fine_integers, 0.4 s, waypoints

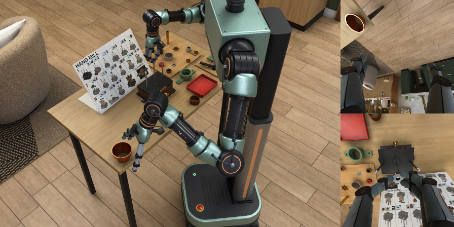R 350 -344 241, 2 1 -100, 74 67 2, 13, tips 0 -17 145, 12 13 146, -12 14 146. L 469 333 351, 44 8 -89, -18 98 0, 126, tips 0 75 145, 12 -74 147, -12 -74 147. Base. Camera 379 1127 1382, -5 -68 -73, -100 9 -2
34998,-34420,24141,12725,28563,298,1339,0,-1673,14548,1152,1343,14637,-1151,1408,14614,46857,33264,35112,-2362,26654,616,12610,0,7513,14545,1152,-7408,14653,-1151,-7408,14653,0,0,0

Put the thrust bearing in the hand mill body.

35023,-34442,22599,11962,28266,-335,0,0,-923,14299,1152,843,14437,-1152,776,14354,46873,33239,35113,-2361,26651,618,12610,0,7515,14544,1151,-7410,14652,-1152,-7410,14652,4,1,2
